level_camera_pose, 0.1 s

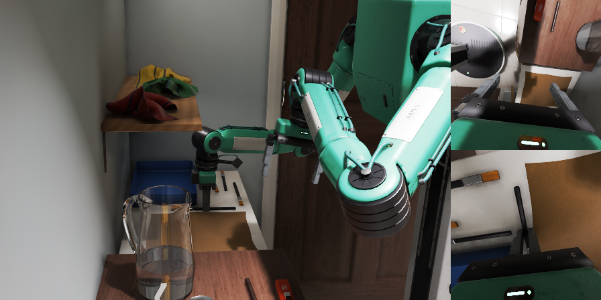R -44 604 1377, 0 100 0, 10 0 -99, 12. L 158 384 1065, -18 98 -2, -98 -18 -10, 110. Base. Camera 618, 1 30 96, 100 -2 0
R489651594500600500510500401012 L540596516482598498402482490110 B500500500

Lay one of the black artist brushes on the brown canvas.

R489651594500600500511500401009
